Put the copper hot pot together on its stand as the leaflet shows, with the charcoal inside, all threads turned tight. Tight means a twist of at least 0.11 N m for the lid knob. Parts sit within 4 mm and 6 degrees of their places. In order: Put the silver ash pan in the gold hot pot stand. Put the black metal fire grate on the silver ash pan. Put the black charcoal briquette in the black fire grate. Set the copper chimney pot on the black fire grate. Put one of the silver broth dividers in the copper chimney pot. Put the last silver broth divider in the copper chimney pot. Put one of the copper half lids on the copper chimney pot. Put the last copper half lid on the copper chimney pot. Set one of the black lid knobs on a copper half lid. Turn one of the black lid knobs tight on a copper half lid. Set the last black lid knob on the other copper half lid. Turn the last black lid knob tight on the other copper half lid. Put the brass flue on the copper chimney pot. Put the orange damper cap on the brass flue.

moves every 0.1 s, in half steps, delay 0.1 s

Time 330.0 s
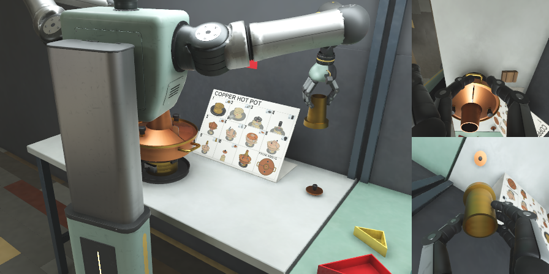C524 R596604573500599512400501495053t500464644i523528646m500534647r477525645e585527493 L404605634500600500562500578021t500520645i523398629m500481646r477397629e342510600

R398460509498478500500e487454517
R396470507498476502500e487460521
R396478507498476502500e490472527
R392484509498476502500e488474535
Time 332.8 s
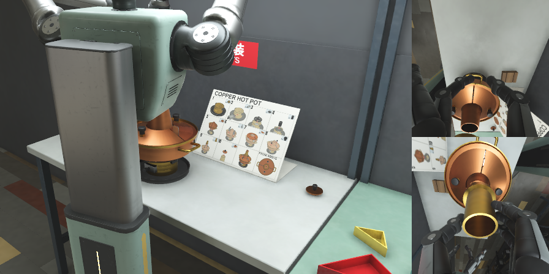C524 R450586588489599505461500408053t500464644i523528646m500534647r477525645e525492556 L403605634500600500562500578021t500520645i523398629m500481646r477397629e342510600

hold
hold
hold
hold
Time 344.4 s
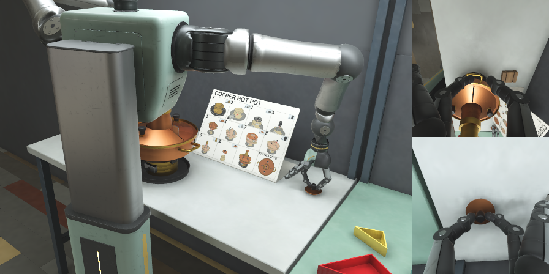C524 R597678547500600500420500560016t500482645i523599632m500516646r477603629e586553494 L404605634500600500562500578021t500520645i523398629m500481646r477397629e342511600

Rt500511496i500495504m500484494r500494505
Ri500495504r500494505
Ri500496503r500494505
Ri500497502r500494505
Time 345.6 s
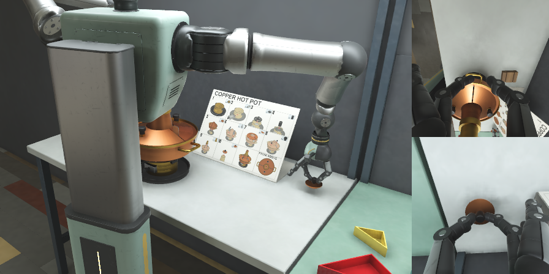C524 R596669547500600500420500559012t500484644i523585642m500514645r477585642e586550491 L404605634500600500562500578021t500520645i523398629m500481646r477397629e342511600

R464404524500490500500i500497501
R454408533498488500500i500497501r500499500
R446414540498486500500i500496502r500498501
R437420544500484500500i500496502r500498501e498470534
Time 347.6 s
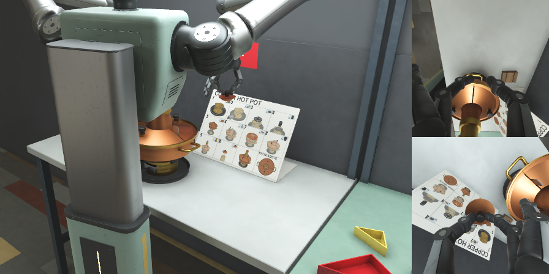C524 R514599588500600500401500489012t500484644i523578645m500514645r477578645e564505535 L404605634500600500562500578021t500520645i523398629m500481646r477397629e342510600

R402456508500478500500e437466542
R400456505500476502500e436470540
R402456502500476502500e434472536
R402456500500478502500e430472533
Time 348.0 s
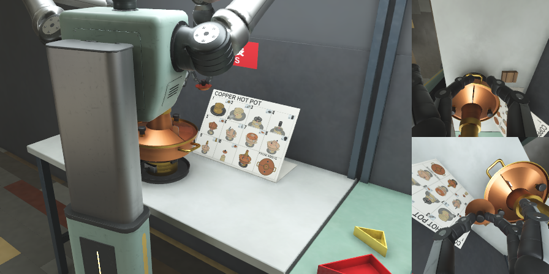C524 R492590590500600500404500472012t500484644i523578645m500514645r477578645e549496544 L404605634500600500563500578021t500520645i523398629m500481646r477397629e342510600

R402460496500478500500
R399460493500476500500
R399464491500476502500
R405470488500478502500
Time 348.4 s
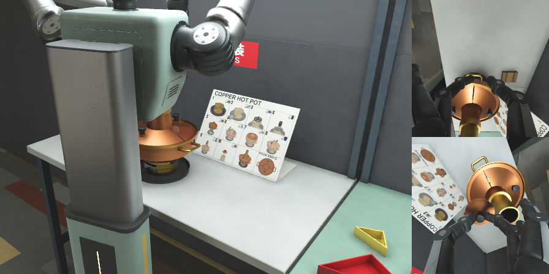C524 R469581590500600500411500455012t500484644i523578645m500514645r477578645e533489551 L403605634500600500562500578021t500520645i523398629m500481646r477397629e342510600

R415478486500482500500
R437490488500486500500e447490512
R461502491500490502500e468496508
R484504493
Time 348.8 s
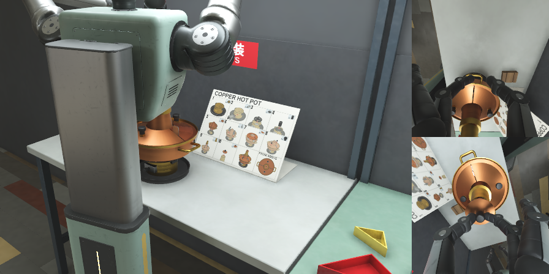C524 R452578588500600500417500444012t500484644i523578645m500514645r477578645e519486554 L403605634500600500562500578021t500520645i523398629m500481646r477397629e342510600

hold
hold
hold
hold
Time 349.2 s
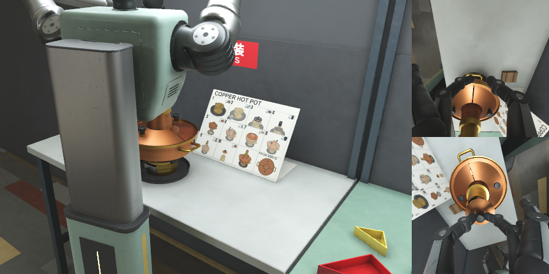C524 R451578588499600500418499443012t500484644i523578645m500514645r477578645e517486555 L404605634500600500563500578021t500520645i523398629m500481646r477397629e342510600

hold
hold
hold
R506498496
hold
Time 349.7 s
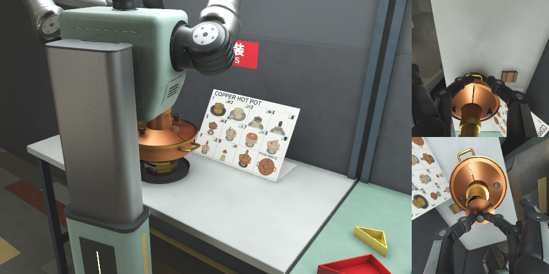C524 R451578588499600500418499443012t500484644i523578645m500514645r477578645e517486555 L403605634500600500562500578021t500520645i523398629m500481646r477397629e342510600

hold
hold
R502510500
R506520504
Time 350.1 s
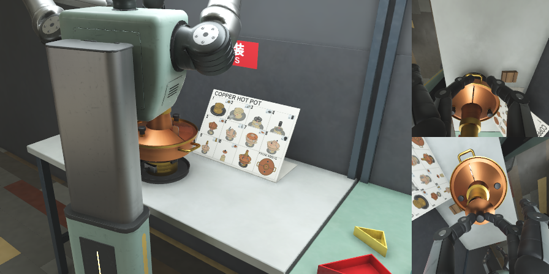C524 R451578588499600500418499443012t500484644i523578645m500514645r477578645e517486555 L404605634500600500563500578021t500520645i523398629m500481646r477397629e342510600

R508524505500500502500
R508524505500500504500
R508522501
R504518498
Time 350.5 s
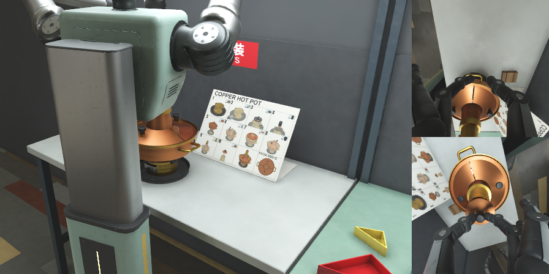C524 R452583590498600500418498443012t500484644i523578645m500514645r477578645e519490557 L403605634500600500562500578021t500520645i523398629m500481646r477397629e342510600

R500514496502500500500
R500512496
R502512498
R502510498
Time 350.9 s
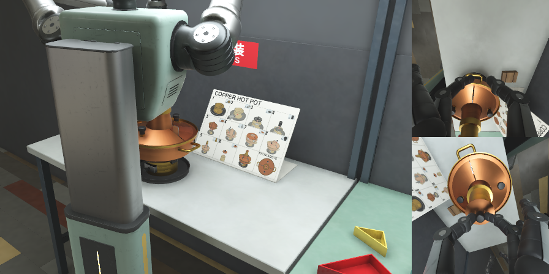C524 R453587590498600500418498443012t500484644i523578645m500514645r477578645e519492559 L403605634500600500563500578021t500520645i523398629m500481646r477397629e342510600

R502506496
R502506496
hold
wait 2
R504510498t500505499m500493498
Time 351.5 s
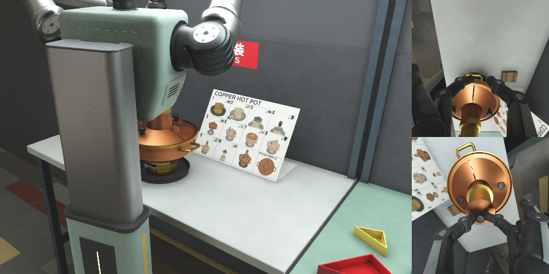C524 R453588590498600500418498443012t500484644i523578645m500514645r477578645e519492559 L404605634500600500563500578021t500520645i523398629m500481646r477397629e342510600

R504512498498500500500t500501500m500499500
Rt500499500m500501500
hold
Rt500498500
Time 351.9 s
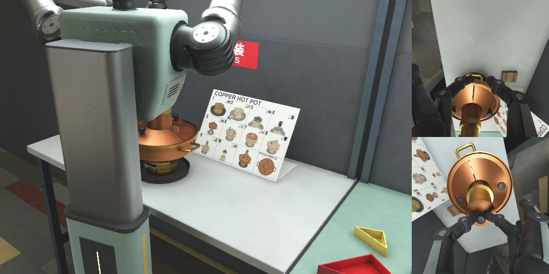C524 R453589590498600500418498443014t500485644i523578645m500516646r477578645e519493559 L404605634500600500562500578021t500520645i523398629m500481646r477397629e342510600

R502504496t500497501m500500499
R502492496t500492501i500502499m500504500r500502499
R504476496t500486502i500513493m500510501r500513493
R504456496t500485501i500516491m500513501r500514492
R509448489t500486501i500515491m500513501r500514492
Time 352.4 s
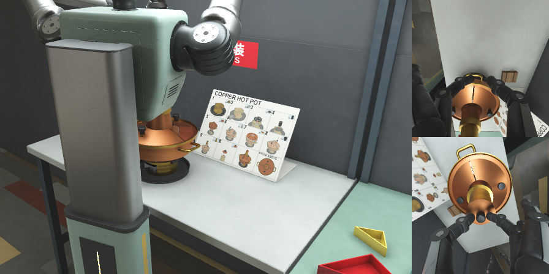C524 R453587590498600499418498443024t500478644i523581644m500520646r477582644e520492558 L403605634500600500562500578021t500520645i523398629m500481646r477397629e342510600

R534460474t500488500i500512491m500512500r500513491e530478468
R557480456t500490500i500509493m500509500r500510492e556486462
R575492447i500507494m500506500e574496461
R582496443r500504497e579500457
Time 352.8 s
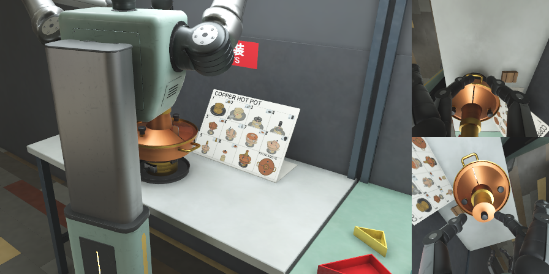C524 R460579585498600500418498443053t500464645i523598633m500535646r477599633e527487551 L403605634500600500562500578021t500520645i523398629m500481646r477397629e342510600

R579498445
R567500452
R548500465i500502498
R532498476
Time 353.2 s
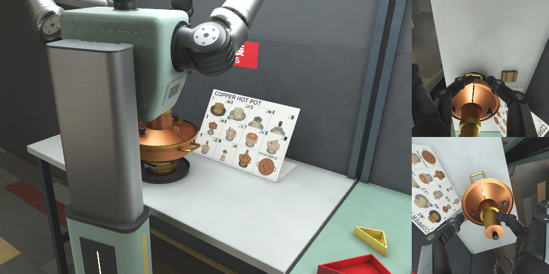C524 R477579574497600500418498443059t500460645i523601631m500537647r477602630e544488541 L404605634500600500563500578021t500520645i523398629m500481646r477397629e342510600

R517498487
R506500494
Ri500503497
hold
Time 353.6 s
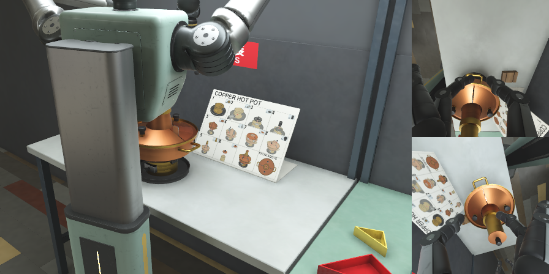C524 R481578571497600500418498443060t500460645i523601631m500537647r477602629e548489538 L404605634500600500562500578021t500520645i523398629m500481646r477397629e342510600

hold
hold
hold
hold
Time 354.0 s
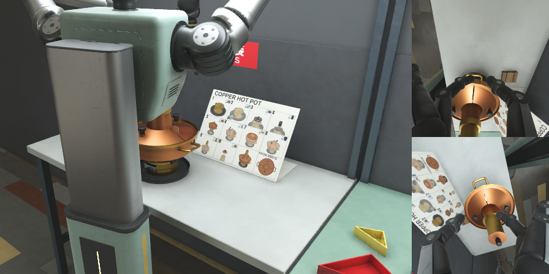C524 R481579571498600499418498443060t500460645i523601631m500537647r477602629e548489538 L404605634500600500562500578021t500520645i523398629m500481646r477397629e342510600

hold
hold
hold
hold
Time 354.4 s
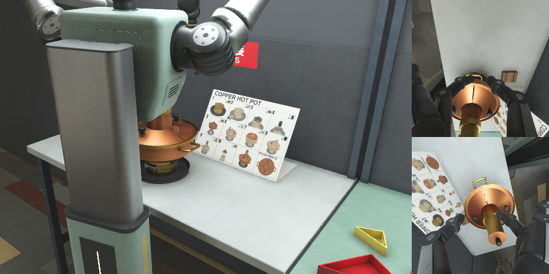C524 R481579571498600499418498443060t500460645i523601631m500537647r477602629e548489538 L404605634500600500563500578021t500520645i523398629m500481646r477397629e342510600

done
